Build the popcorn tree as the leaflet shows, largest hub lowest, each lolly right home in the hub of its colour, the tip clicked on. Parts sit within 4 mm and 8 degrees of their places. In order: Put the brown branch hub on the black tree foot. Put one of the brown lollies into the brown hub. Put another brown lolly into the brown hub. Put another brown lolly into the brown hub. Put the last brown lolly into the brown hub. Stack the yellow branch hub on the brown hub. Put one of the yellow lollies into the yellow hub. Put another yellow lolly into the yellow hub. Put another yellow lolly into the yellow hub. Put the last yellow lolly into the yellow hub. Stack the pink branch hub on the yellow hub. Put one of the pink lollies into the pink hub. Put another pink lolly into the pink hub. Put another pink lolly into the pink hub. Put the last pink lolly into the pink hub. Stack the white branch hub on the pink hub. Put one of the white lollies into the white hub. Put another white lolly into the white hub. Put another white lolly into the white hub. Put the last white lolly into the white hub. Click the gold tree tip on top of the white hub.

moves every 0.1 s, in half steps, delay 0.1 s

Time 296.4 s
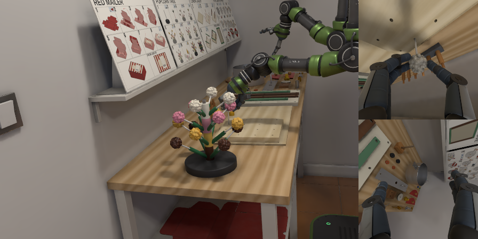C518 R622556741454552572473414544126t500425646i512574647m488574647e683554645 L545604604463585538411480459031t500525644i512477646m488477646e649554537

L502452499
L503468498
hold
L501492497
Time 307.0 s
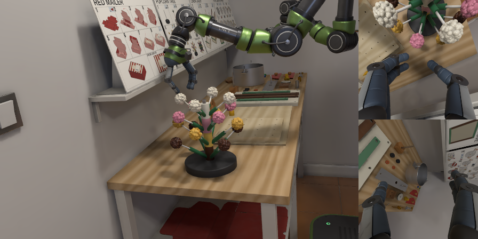C518 R622556741454552572473414544126t500425646i512574647m488574647e684554645 L502567549508600501414508450036t500527645i512473646m488474646e592536544

L554538639506514520500m500498501
L556540638508516516500i500498501
L557544637507516515500t500502501
L558546634508516512500
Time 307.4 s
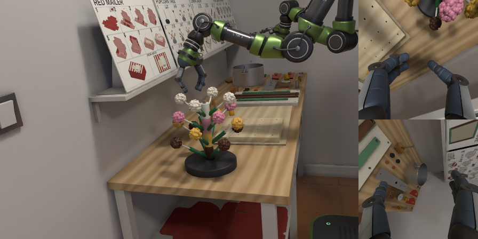C518 R622556741454552572473414544126t500425646i512574647m488574647e684554645 L509573570497600504410499457038t500528645i512473647m488473647e604543550

L558548634508516509500
L560550633507518507500
L561554632506518506500
L562554629507518503500
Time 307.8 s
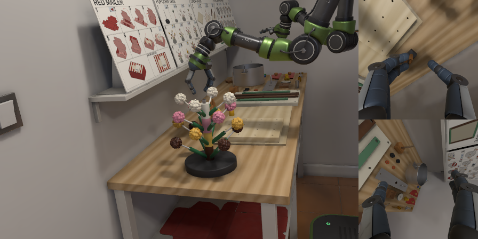C518 R622556741454552572473414544126t500425646i512574647m488574647e684554645 L518580591493599508406496465038t500528645i512473647m488473647e612546554

L564556628507518503500
L565556627506518501500
L567558626506520501500
L569558625504520500500
